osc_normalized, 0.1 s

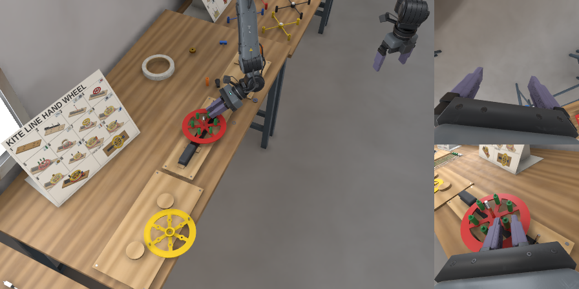R 257 -607 865, 3 -87 -50, -100 -4 0, 21. L 462 -18 1117, 0 0 -100, 0 100 0, 94. Base. Camera 1260 -938 2097, -55 20 -81, 34 94 0

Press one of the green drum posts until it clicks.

[0.000, 0.000, 0.084, 0.000, 0.000, 0.000, 0.44, 0.000, 0.000, 0.000, 0.000, 0.000, 0.000, -1.00, 0.000, 0.000, 0.000]
